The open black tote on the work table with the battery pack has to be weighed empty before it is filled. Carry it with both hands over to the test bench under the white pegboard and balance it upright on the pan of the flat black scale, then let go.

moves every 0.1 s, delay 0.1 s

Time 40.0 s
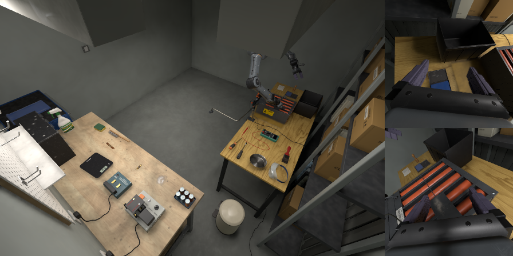C546 R743794626575553540539513409094e633707591 L831781738535563431414491449094e752701823

hold
B500504500
B500513500
B500525501
B499538502
B499548502
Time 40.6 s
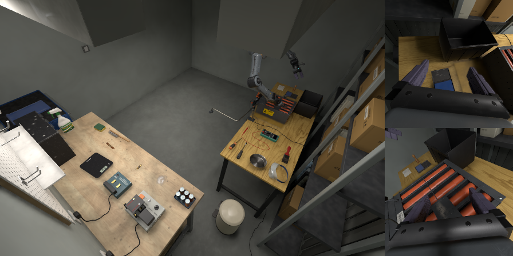C546 R748793631574554540539513409094e637707595 L835781744535563431415491449094e755701828

B499556502
B499561502
B499563502
B499562502
B500559502
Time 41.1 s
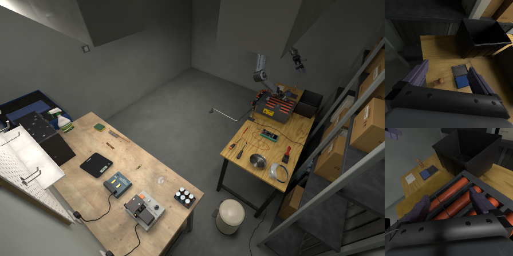C546 R767794658574553541540513409094e656707620 L854781772535563431415491448094e772701853

B500553502
B499545502
B499535502
B500523501
B500510500
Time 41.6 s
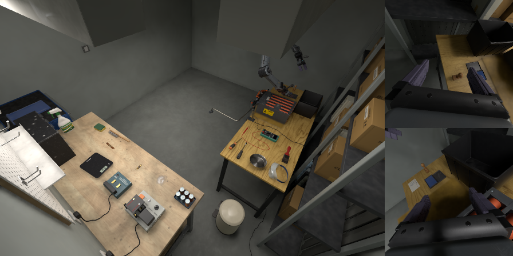C546 R783794680574553541541513410094e672707642 L869781794536563432415491448094e787701876

hold
hold
hold
hold
hold
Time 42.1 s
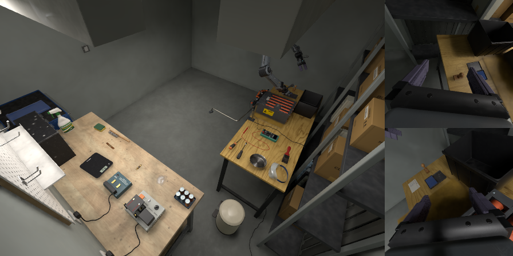C546 R783794680574553541541513410094e674707644 L869781794536563431415491448094e788701878

hold
R503496497500504502476 L500501493501499501476
R507492492499508505500 L500502484503497502500
R513488485499513507500 L500503470505495502500
R518487480499516509500 L499504458506494503500
R521489479499516509500 L498503452506494504500
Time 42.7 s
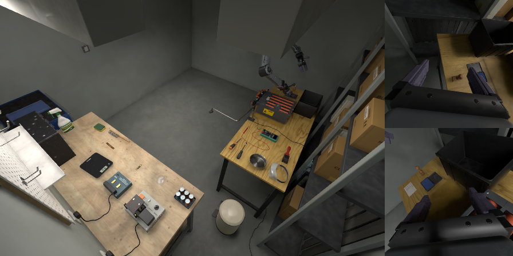C546 R787790677575558532529515405093e674706643 L869782787537567436418491444090e790704875

R523492478499515508500 L499503450505495503500
R522495478499514508500 L499503449505495503500e510529463
R521496478499513508500 L498504448505495503500e510529459
R521497478499513508500 L498504448505496503500e511525457
R521500479499513507500 L498504450505496503500e511522455
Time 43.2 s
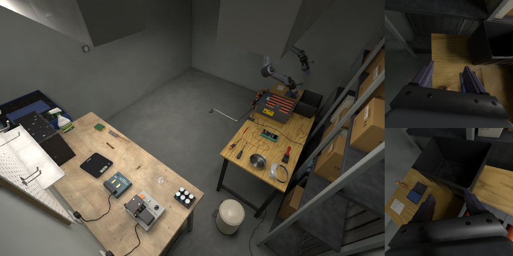C546 R798786665570570510499515401070e681707642 L869784760539575447425493435070e796719857

R522501479499512507500 L498504450505496502500e509519452
R521502478499512507500 L498505449505496502500
R521503478499513507500 L499505449504495503500
R520505479499513508500 L498506450504495503500
R520506480499513508500 L498507450505495503500
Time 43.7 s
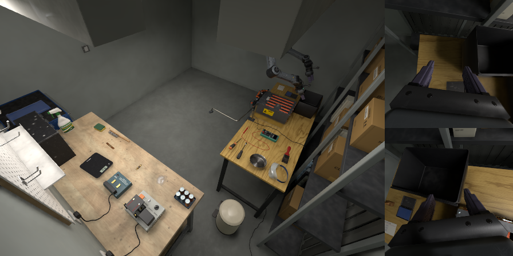C546 R810787653561579493474512404070e696709644 L868787732538582457430495428070e802728830

R519507480499513508500 L498508451505495503500
R518508481498513507500 L498509455505496502500e504498449
R516509483498513507500 L498509461505496502500
R511510487499511507500 L498509469504496502500
R509507490499509505500 L499508477503496502500
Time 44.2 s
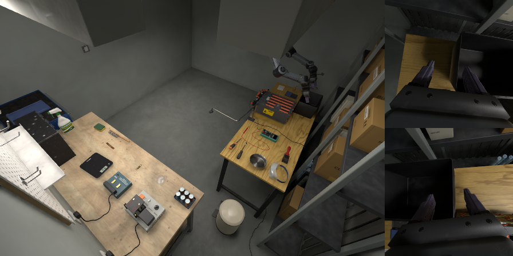C546 R820792643545587478450504413070e715710651 L867792706537587468437498422070e806728802

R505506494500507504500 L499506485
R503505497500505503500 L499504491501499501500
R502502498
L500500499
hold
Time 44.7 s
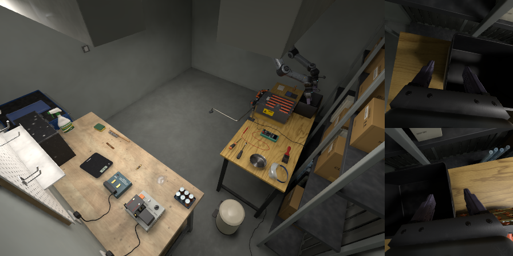C546 R824794639536589473440500420070e723710655 L867794699536589473440500420070e807725791

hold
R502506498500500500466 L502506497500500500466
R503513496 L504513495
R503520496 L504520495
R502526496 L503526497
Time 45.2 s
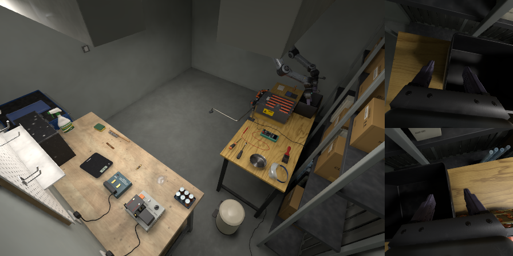C546 R824797638536589473440500420067e725710657 L868797697536589472440500420065e807724789

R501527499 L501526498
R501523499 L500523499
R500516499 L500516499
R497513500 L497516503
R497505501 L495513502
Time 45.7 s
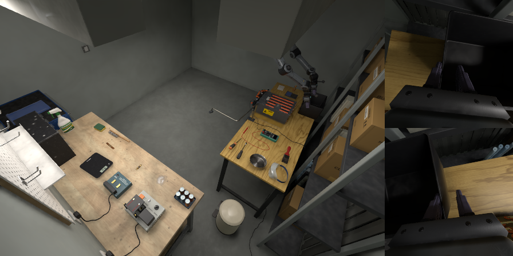C546 R826809637536589473440500420036e731712664 L870807696537589473440500420036e807721781

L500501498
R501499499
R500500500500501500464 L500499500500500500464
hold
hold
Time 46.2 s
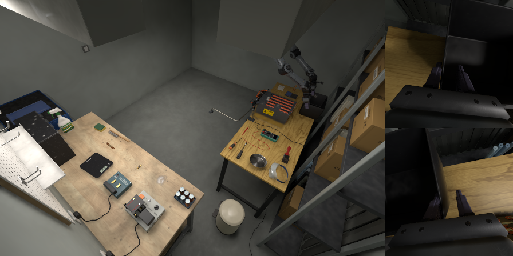C546 R825811637536589473440500420036e732712664 L869810696536589473440500420036e807721780

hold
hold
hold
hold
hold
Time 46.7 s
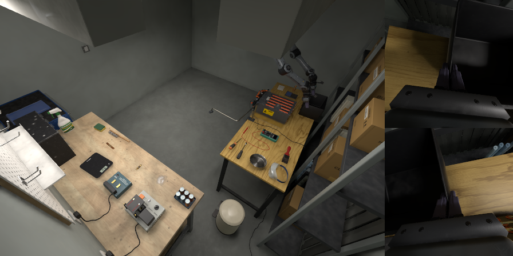C546 R825811638536589473441500420009e731713664 L870810697537589473441500419009e807721780

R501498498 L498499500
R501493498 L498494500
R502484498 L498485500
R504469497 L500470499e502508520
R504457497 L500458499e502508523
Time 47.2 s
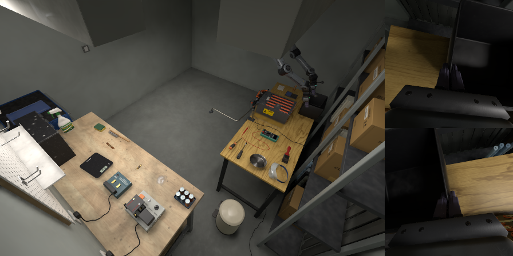C546 R824808638536590474442500419008e730712662 L869808697536589474442500419009e807721781

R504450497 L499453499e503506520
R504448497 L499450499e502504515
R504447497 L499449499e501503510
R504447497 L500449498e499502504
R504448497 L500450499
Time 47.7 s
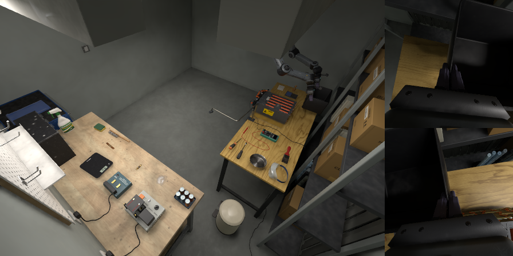C546 R824784638536590474442500419008e723707652 L869783697536590474442500418009e808724789

R503447497 L499450499
R503447497 L499449499
R503447498 L499449499
R504448499 L500449500
R504449499 L500450501
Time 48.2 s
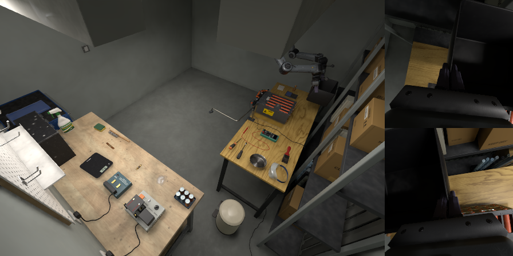C546 R824757638536590474442500419008e725700648 L869757697536589474442500418009e806723784

R505453500499502499500e514473492 L500454503
R506460502e512464488 L500462505500502499500
R506473504499502499500e509470491 L501475507
R506485505e506482496 L501486507500502499500
R504493503e504492499 L500495505
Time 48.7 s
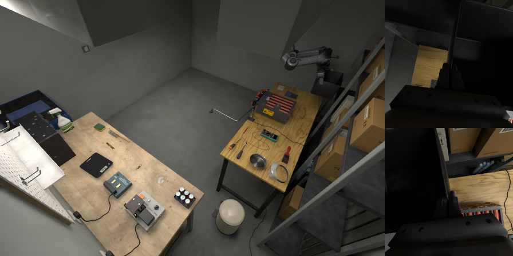C546 R826736640536590474443499418008e730687644 L870736699537589474443500418009e801721774

hold
hold
hold
B500499500
B500495496
B501488490
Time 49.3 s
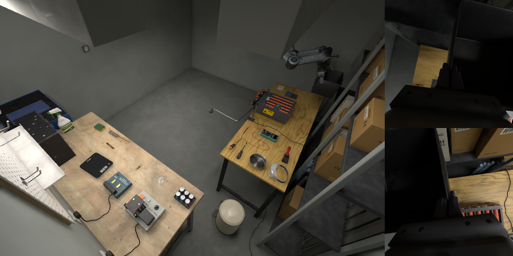C546 R826735641536590474443499418008e731685644 L870735701537589475444500417009e800722773

B502480482
B502471475
B502463468
B503456462
B503450456
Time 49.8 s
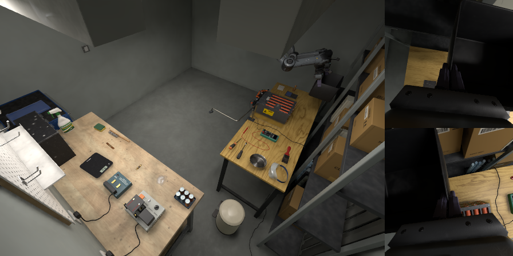C546 R809735623534590472437500422008e715685632 L858735679535589472438500422009e794722756

L498498499 B503445451
B503440447
B503436444
B503433441
B502431439
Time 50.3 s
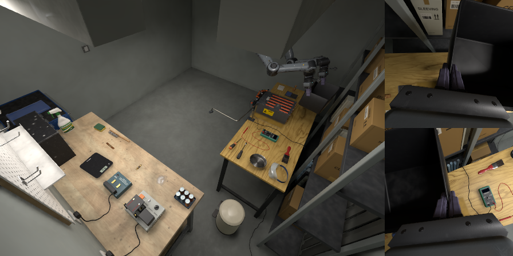C546 R762735582529590466424500435008e671685610 L821735628529589466424500435009e772722716

B502430438
B503431439
B503432440
B503434442
B502438445
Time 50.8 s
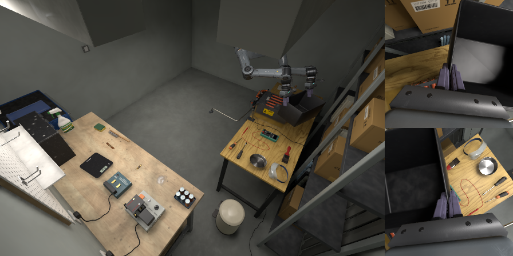C546 R695735546520589460411500455008e613685594 L762734577521589460411500455009e736722674

B502442448
B503447453
B503452458
B503459464
B502467471
